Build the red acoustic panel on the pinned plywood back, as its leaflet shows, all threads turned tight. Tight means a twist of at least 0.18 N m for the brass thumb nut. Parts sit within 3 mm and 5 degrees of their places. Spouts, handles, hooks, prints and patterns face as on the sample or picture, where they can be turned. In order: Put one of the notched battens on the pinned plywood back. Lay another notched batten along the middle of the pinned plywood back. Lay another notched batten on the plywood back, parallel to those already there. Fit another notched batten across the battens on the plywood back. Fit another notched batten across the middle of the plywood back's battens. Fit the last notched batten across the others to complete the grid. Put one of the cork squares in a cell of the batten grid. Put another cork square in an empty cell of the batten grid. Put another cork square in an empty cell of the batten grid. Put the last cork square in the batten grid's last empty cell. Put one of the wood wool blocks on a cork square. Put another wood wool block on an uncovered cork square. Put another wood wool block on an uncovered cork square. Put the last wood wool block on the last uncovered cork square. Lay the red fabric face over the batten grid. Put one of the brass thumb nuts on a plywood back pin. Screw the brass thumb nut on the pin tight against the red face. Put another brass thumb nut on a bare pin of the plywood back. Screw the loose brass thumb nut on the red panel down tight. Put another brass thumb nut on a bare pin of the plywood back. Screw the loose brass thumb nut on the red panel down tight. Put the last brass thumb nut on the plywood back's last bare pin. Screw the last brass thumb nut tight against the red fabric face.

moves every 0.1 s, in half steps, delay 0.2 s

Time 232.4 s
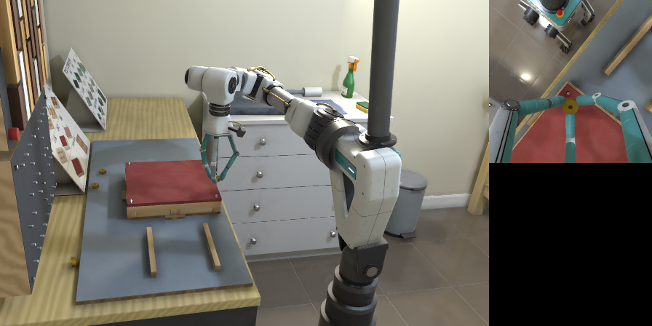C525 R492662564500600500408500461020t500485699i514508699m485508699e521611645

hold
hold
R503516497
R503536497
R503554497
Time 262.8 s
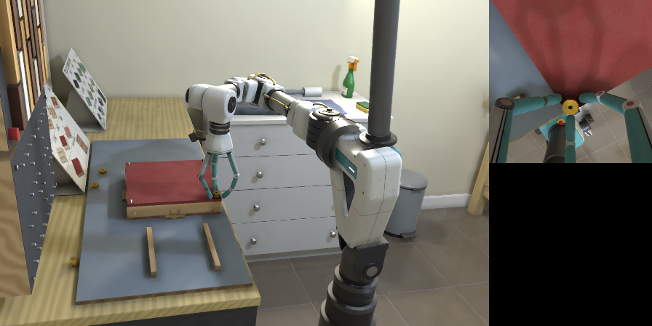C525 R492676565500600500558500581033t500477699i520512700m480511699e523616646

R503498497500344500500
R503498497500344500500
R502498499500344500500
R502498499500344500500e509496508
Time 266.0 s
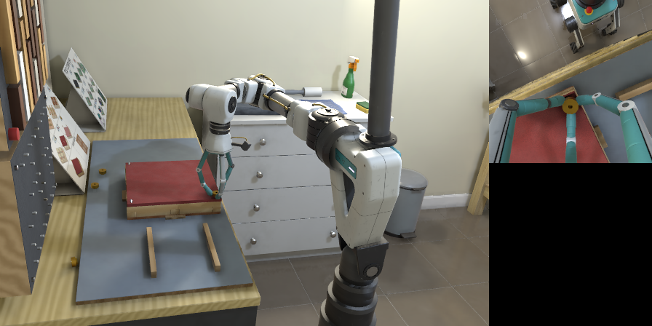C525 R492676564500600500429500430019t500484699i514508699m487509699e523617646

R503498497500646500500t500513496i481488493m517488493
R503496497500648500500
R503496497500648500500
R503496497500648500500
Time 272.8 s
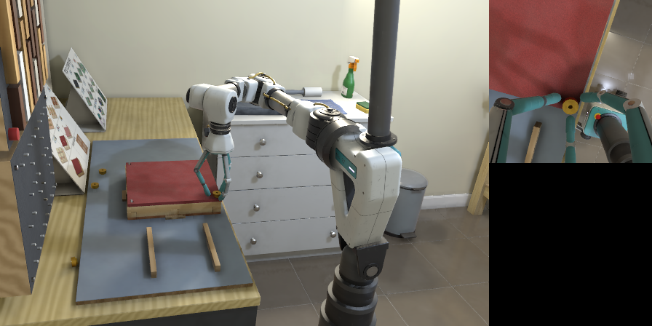C525 R492676564500600500600500504037t500475700i522512700m479512700e523616646

Rt500506500i495497500m504497500
Rt500506500i495497500m504498500
Rt500506500i495497500m505498500
Rt500501500i495497500m504498500
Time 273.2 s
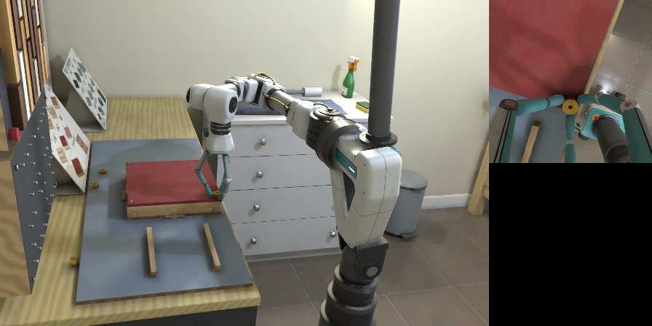C525 R492676564500600500600500505024t500482700i516509700m483509699e523616646

Rt500505498i496497498m504498498
Rt500512495i486492494m513492494
Rt500520493i478487490m522487491
Rt500521492i475485488m525486489
Rm524487490
R506496498500510500500
R509496498500522500500
R509496498500532500500
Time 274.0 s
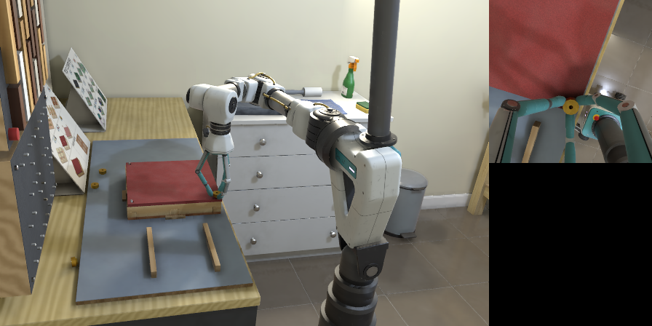C525 R492676564500600500600500505019t500485699i514508699m485508699e523616646

R512496498500538500500
R510496497500552500500
R509496498500566500500i473488489m521487491
R507496496500578500500i472490489m519486491
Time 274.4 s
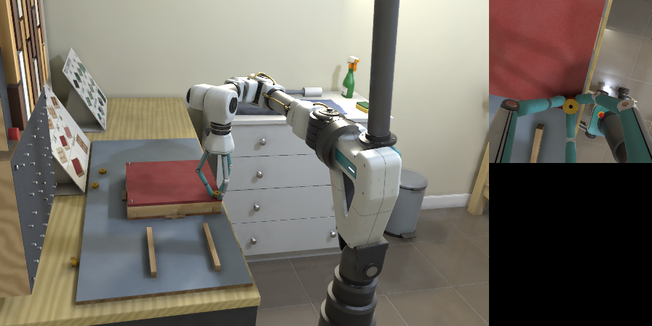C525 R492676564500600500599500489019t500484699i515506699m488508699e523616646

R507496496499586498500i470493489m517485492
R506496495499588498500m517483491
R505496493500584500500i472498490m517480491
R505496493500564500500i472500490m516478491
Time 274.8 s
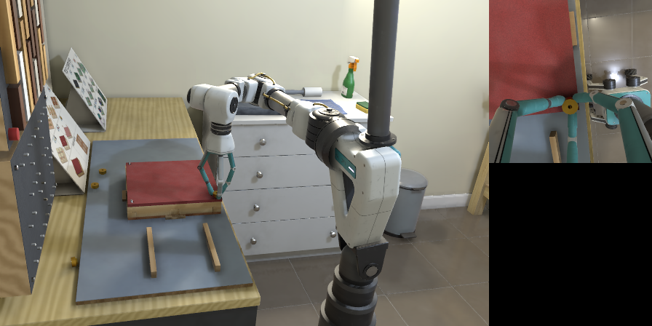C525 R493676564500600500587500451018t500484699i515501699m489511699e523616646

Ri471503490m514475490
Ri470505490m511473490
Ri470507490m510471490
hold
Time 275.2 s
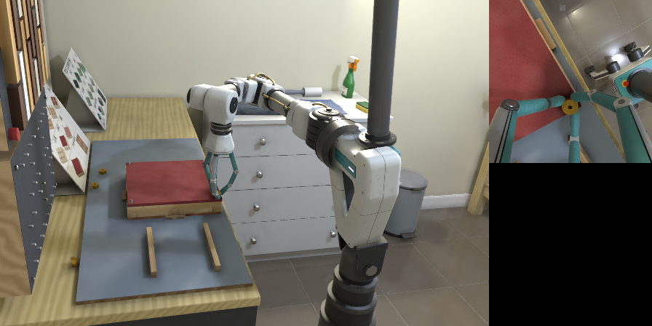C525 R493676564500600500568500426018t500484699i515498698m491513698e522616646

Rt501521493i469509491m511470490
Rt501516495i479500494m513483493
Rt500506498i492502498m503493498
Rt500499500i500501500m500501500
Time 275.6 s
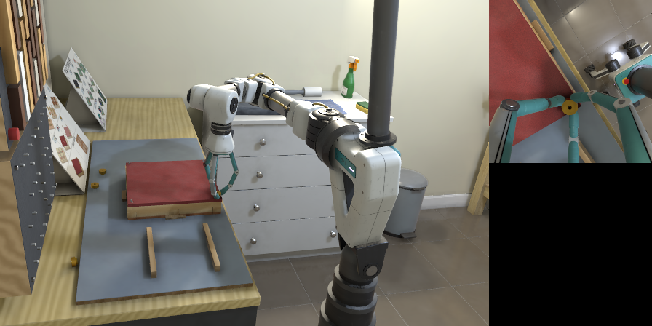C525 R493676564500600500567500425018t500484699i514499698m490512698e522616646

Rt500499500i501502500m498501500
Rt500499500i501502500m498501500
Rt500499500i501502500m497501500
Rt500496499i504506500m494502500
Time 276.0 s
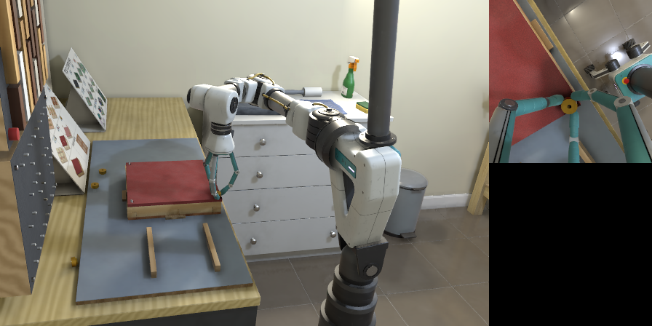C525 R493676564500600500566500425024t500480700i518499699m489513698e522616646

Rt500494499i506511500m492501500
Rt500495500i504511501m493499501
Rt500499501i501507501
Rm498499501
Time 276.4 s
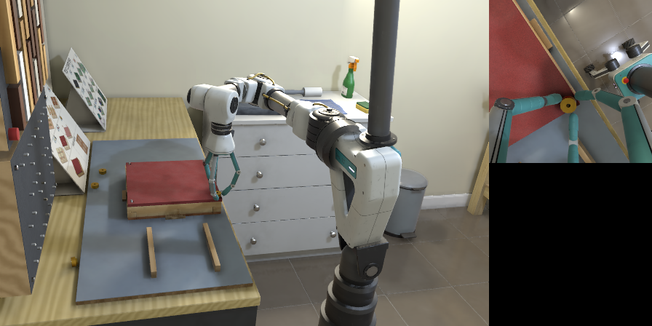C525 R493676564500600500566500425036t500474699i522508699m482514699e522616646

Ri499501500m499499500
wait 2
R500496500
R497496503t500504500i497499500m502499500
Rt500506500i496498500m504497500
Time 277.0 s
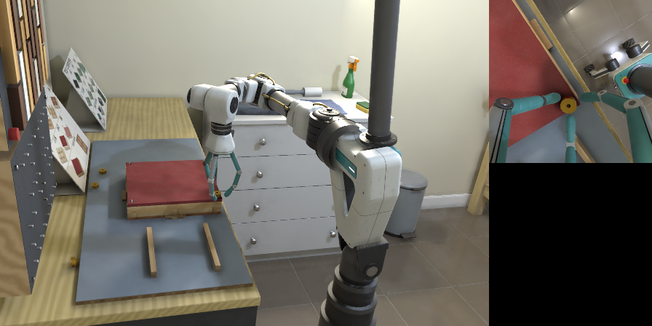C525 R493676564500600500566500425038t500475700i522513699m479512699e522616646

Rt500506500i496498500
Rt500506500i496497500m504498500
Rt500506500i496497500m504498500
Rt500502500i496498500m504498500
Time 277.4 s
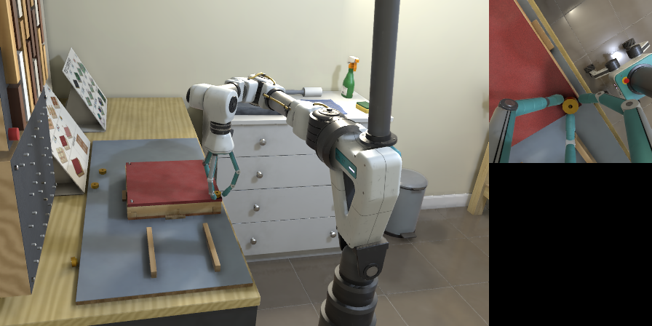C525 R492676564500600500566500425026t500482700i517510699m483510699e523616646

Rt500500499i496498500m504498500
Rt500507498i494497498m506497498
Rt500515495i485491494m515491494
Rt500522492i477486489m523486489
R504498499500502500500t500522492i475485489m524486489
R505496496500510500500
R506496495500522500500i476485489
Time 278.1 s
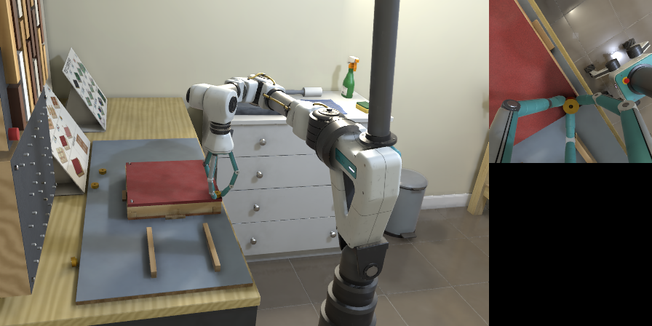C525 R492676564500600500566500425019t500485699i514508699m486507699e523616646

R508496494500530500500t500520493m524487490
R509496492500538500500
R506496492500554500500e503492500
R506496492500572500500i474489489m521487490
